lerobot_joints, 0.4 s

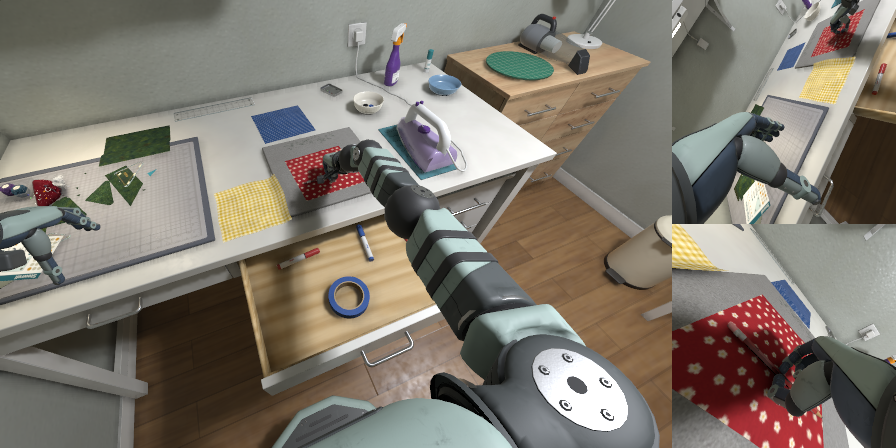R joints 75 14 110 15 33 9 -106, 751 -257 131, 15 3 -99, 99 0 15, 0, tips 15 30 90, 16 45 91, 5 38 54, -9 36 48. L joints 153 53 36 111 46 -12 -53, 505 269 363, -1 -1 -100, -94 35 0, 81, tips 13 10 103, 18 -89 104, 3 -89 105, -11 -90 102. Torso joints 738. Base. Head -22 52. Camera 125 -27 744, 57 -23 -79, -37 -93 0
{"right_j1.pos": 75.3, "right_j2.pos": 14.5, "right_j3.pos": 110.2, "right_j4.pos": 15.0, "right_j5.pos": 33.4, "right_j6.pos": 9.0, "right_j7.pos": -105.5, "right_grip.pos": 0, "right_thumb_x.pos": 15.2, "right_thumb_y.pos": 30.4, "right_thumb_z.pos": 90.0, "right_index_x.pos": 16.3, "right_index_y.pos": 45.5, "right_index_z.pos": 91.2, "right_middle_x.pos": 5.3, "right_middle_y.pos": 37.5, "right_middle_z.pos": 54.0, "right_ring_x.pos": -8.6, "right_ring_y.pos": 35.7, "right_ring_z.pos": 48.2, "left_j1.pos": 153.4, "left_j2.pos": 53.5, "left_j3.pos": 35.9, "left_j4.pos": 111.5, "left_j5.pos": 46.1, "left_j6.pos": -12.3, "left_j7.pos": -53.2, "left_grip.pos": 100, "left_thumb_x.pos": 12.6, "left_thumb_y.pos": 10.3, "left_thumb_z.pos": 103.3, "left_index_x.pos": 17.8, "left_index_y.pos": -89.0, "left_index_z.pos": 104.3, "left_middle_x.pos": 3.4, "left_middle_y.pos": -89.5, "left_middle_z.pos": 105.3, "left_ring_x.pos": -10.6, "left_ring_y.pos": -90.1, "left_ring_z.pos": 102.1, "t1.pos": 737.9, "forward.pos": 0.0, "left.pos": 0.0, "turn_left.pos": 0.0, "pan.pos": -21.9, "tilt.pos": 52.0}

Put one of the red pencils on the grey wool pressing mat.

{"right_j1.pos": 74.7, "right_j2.pos": 16.3, "right_j3.pos": 110.3, "right_j4.pos": 18.9, "right_j5.pos": 33.7, "right_j6.pos": 10.7, "right_j7.pos": -104.2, "right_grip.pos": 8, "right_thumb_x.pos": 14.8, "right_thumb_y.pos": 25.3, "right_thumb_z.pos": 90.1, "right_index_x.pos": 15.1, "right_index_y.pos": 54.2, "right_index_z.pos": 91.5, "right_middle_x.pos": 5.2, "right_middle_y.pos": 36.2, "right_middle_z.pos": 62.2, "right_ring_x.pos": -8.6, "right_ring_y.pos": 33.7, "right_ring_z.pos": 54.2, "left_j1.pos": 153.4, "left_j2.pos": 53.5, "left_j3.pos": 35.9, "left_j4.pos": 111.5, "left_j5.pos": 46.1, "left_j6.pos": -12.3, "left_j7.pos": -53.3, "left_grip.pos": 100, "left_thumb_x.pos": 12.6, "left_thumb_y.pos": 10.3, "left_thumb_z.pos": 103.3, "left_index_x.pos": 17.8, "left_index_y.pos": -89.0, "left_index_z.pos": 104.3, "left_middle_x.pos": 3.4, "left_middle_y.pos": -89.5, "left_middle_z.pos": 105.3, "left_ring_x.pos": -10.6, "left_ring_y.pos": -90.1, "left_ring_z.pos": 102.1, "t1.pos": 738.0, "forward.pos": -0.1, "left.pos": 0.0, "turn_left.pos": 0.0, "pan.pos": -21.9, "tilt.pos": 52.0}
